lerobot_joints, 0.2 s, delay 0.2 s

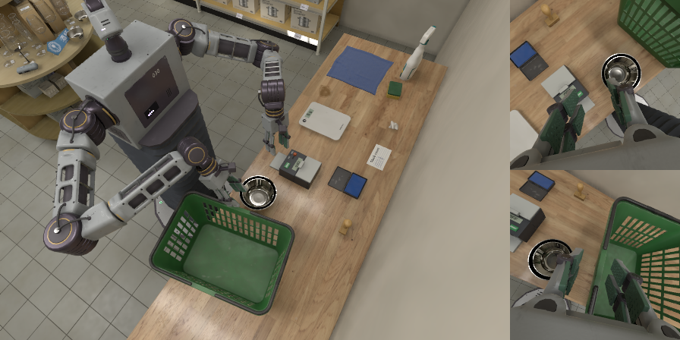R joints 82 54 -78 127 -120 85 61, 551 -150 288, 53 3 -85, 17 -98 7, 50. L joints 61 38 -51 109 -110 99 36, 569 108 274, 20 -20 -96, -40 -91 11, 50. Torso joints 492. Camera 860 -438 1205, -29 39 -88, 85 53 -5
{"right_j1.pos": 82.5, "right_j2.pos": 54.2, "right_j3.pos": -77.7, "right_j4.pos": 126.7, "right_j5.pos": -119.8, "right_j6.pos": 85.2, "right_j7.pos": 60.5, "right_grip.pos": 45, "left_j1.pos": 61.4, "left_j2.pos": 38.4, "left_j3.pos": -51.0, "left_j4.pos": 109.3, "left_j5.pos": -110.4, "left_j6.pos": 98.9, "left_j7.pos": 35.8, "left_grip.pos": 45, "t1.pos": 491.9}

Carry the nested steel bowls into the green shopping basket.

{"right_j1.pos": 81.6, "right_j2.pos": 40.2, "right_j3.pos": -77.6, "right_j4.pos": 124.0, "right_j5.pos": -119.5, "right_j6.pos": 95.0, "right_j7.pos": 81.3, "right_grip.pos": 45, "left_j1.pos": 59.0, "left_j2.pos": 36.9, "left_j3.pos": -54.2, "left_j4.pos": 108.3, "left_j5.pos": -114.4, "left_j6.pos": 95.4, "left_j7.pos": 35.4, "left_grip.pos": 45, "t1.pos": 492.0}
